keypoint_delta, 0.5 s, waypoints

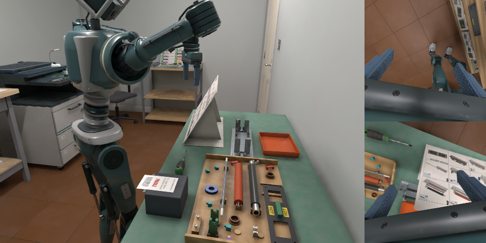R 37 216 1085, 0 100 1, -34 -1 94, 110. L -287 263 1549, 0 100 0, 62 0 -78, 110. Base. Camera 532, 0 35 94, 100 1 0

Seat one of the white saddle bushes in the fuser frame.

R537551377475499493527500506 L500500500500501500500501500 B500500500
